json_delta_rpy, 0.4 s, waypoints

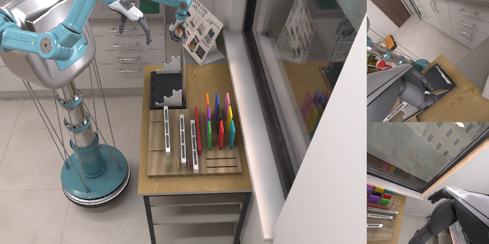R 539 -72 751, 0 0 -100, 100 0 0, 96, tips 15 -12 123, 21 106 124, 4 106 125. L 394 556 306, 35 21 -91, 78 48 40, 11, tips 16 -33 124, 21 -58 124, 4 -60 124. Base. Camera 1171 -928 1466, -31 59 -75, 89 46 0

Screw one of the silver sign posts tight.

{"right": {"position": {"x": -0.3, "y": -0.7, "z": 0.1}}, "left": {"position": {"x": 0.9, "y": -2.3, "z": 0.0}, "rotation": {"roll": 0.2, "pitch": -0.6, "yaw": 28.2}, "grip": 0.14, "thumb": {"thumb_x": 0.0, "thumb_y": 0.0, "thumb_z": -1.0}, "index": {"index_x": 0.0, "index_y": -3.0, "index_z": 0.0}, "middle": {"middle_x": 0.0, "middle_y": -1.9, "middle_z": 0.0}}, "base": {"forward": 0.1, "left": -0.1, "turn_left": 0.0}}
